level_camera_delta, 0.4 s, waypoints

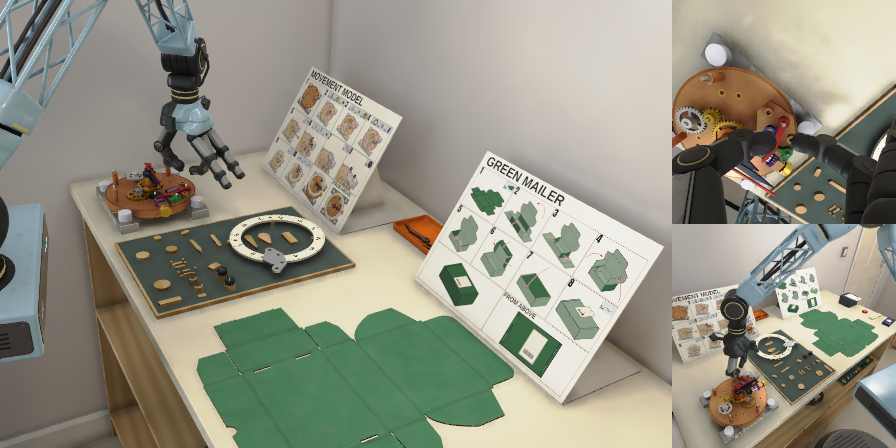R -317 706 1546, -3 100 2, 92 4 -39, 15, tips 0 -20 158, 30 124 158, 0 18 161, -30 124 158. Base. Camera 804, 2 47 88, 100 -5 0

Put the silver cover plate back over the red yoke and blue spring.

R500472500500500500499t500500500i500501500m500501500r500501499 B500500500
